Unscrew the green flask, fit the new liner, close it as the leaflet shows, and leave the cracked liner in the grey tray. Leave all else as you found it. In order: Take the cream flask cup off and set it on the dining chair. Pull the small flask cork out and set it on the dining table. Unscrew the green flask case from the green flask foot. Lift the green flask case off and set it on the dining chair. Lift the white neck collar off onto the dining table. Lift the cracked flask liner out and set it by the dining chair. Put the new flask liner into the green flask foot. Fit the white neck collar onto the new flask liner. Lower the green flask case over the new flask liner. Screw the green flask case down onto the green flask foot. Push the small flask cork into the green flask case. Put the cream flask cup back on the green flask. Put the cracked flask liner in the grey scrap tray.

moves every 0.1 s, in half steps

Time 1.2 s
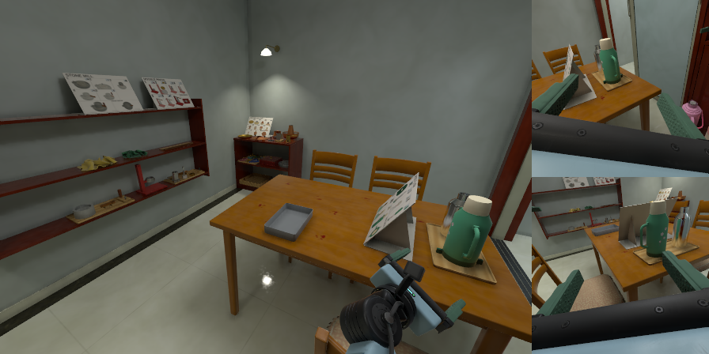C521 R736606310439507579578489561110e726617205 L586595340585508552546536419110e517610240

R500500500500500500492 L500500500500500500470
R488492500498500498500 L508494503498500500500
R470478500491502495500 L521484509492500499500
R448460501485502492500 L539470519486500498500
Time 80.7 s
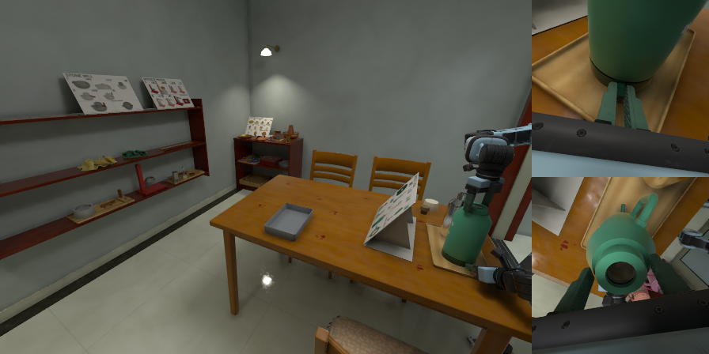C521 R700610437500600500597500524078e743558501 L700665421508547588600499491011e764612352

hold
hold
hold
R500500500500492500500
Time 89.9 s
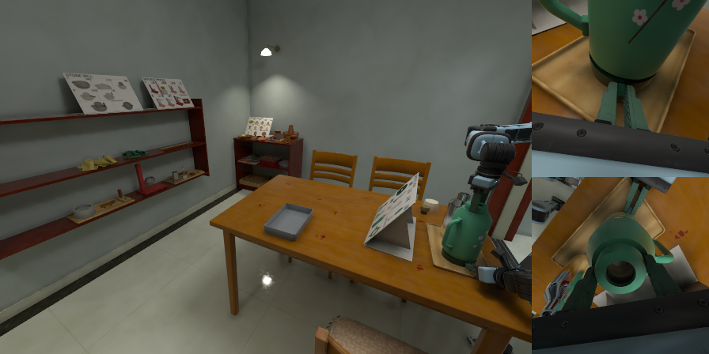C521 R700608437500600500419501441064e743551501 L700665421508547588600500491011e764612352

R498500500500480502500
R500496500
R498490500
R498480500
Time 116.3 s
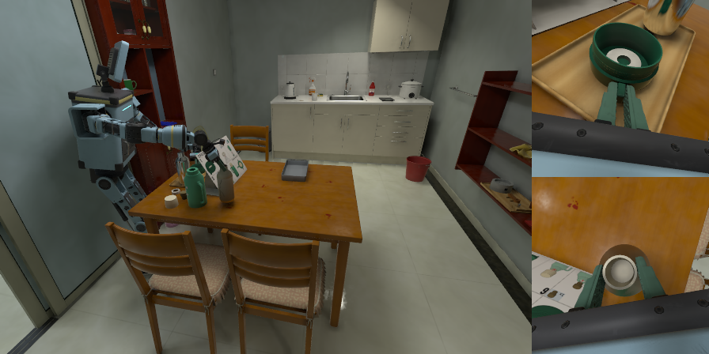C526 R437646581547588512525500403042e336585561 L360698709519547414402500479011e278645756

R498518502
R498522502
R500518500
R502512500500500500522
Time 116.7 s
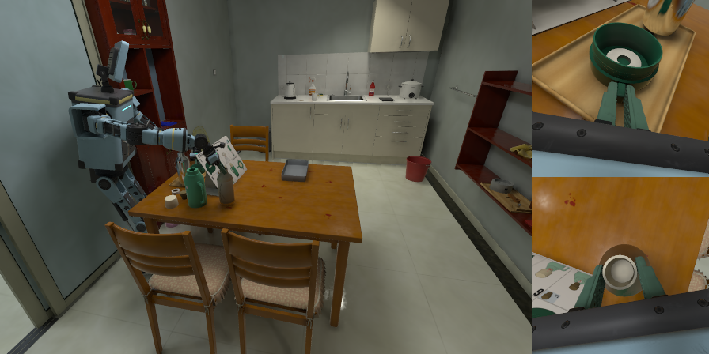C526 R437651581547588512525500403042e337587562 L360698709519547414402499479011e278645756

hold
hold
hold
R496498497500500500514
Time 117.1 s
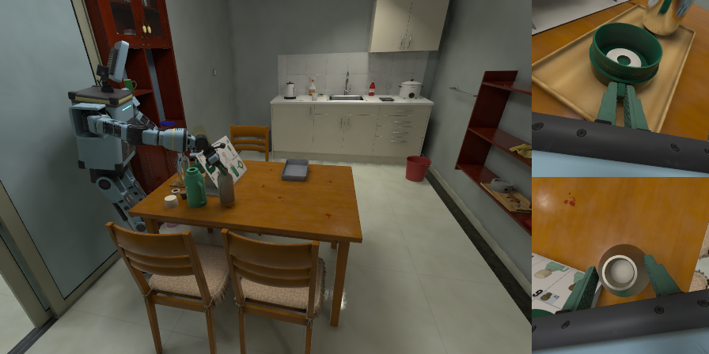C526 R437652581547588512525500403064e337588563 L360698709518547413402499479011e278645756

R488480496
R479456494
R473428493500498500500
R468410495500494500500
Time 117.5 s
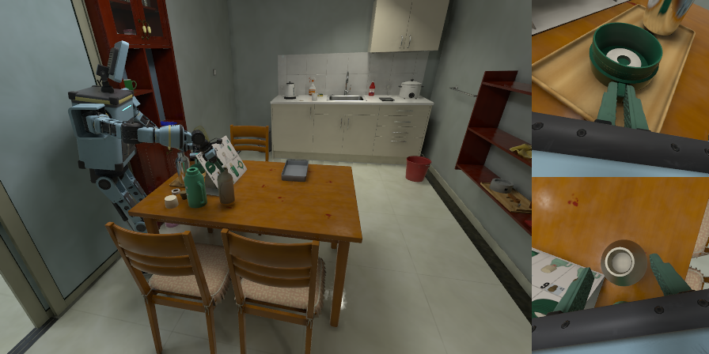C526 R433643580547588512525500403078e333582555 L360698709518547413402499479011e278645756

R464414508500488502500
R459432526500484502500
R441460547498482502500
R422486564497482504500e469480464
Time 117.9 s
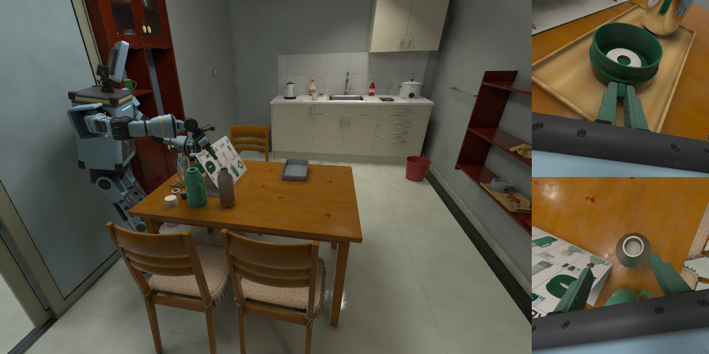C526 R423628585545588516535499406078e327575546 L360698709518547413402499479011e278645756

R413498569499482504500
R411500570500482502500
R411502570500482502500
R411502572499482504500
